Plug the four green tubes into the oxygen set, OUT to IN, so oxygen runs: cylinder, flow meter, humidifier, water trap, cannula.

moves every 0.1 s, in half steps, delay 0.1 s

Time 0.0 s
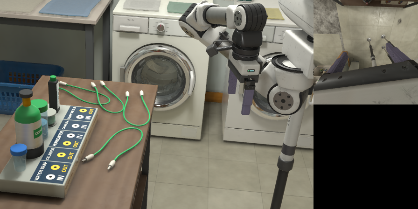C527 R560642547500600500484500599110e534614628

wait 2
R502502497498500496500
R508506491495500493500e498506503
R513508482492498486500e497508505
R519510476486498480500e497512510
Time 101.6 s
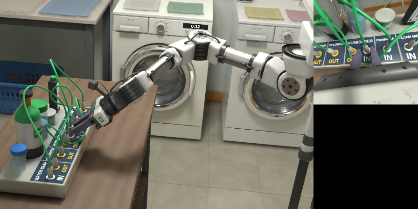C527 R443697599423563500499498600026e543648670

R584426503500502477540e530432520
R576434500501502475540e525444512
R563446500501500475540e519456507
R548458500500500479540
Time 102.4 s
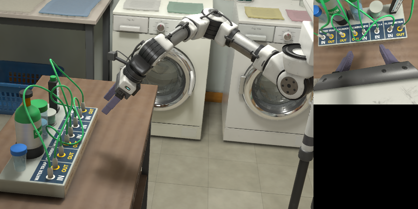C527 R466676599440580501498497600080e551630674

hold
hold
hold
hold
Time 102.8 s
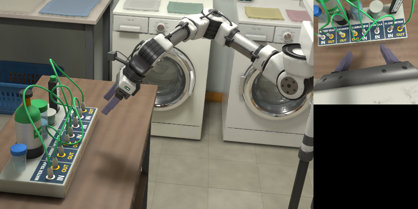C527 R466676599440580501498497600080e551630674

hold
hold
hold
hold
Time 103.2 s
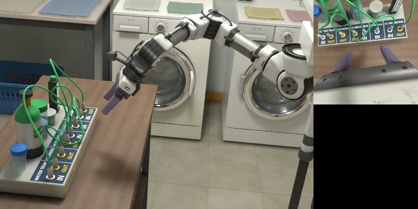C527 R466677599440580501498497600080e551631674

done
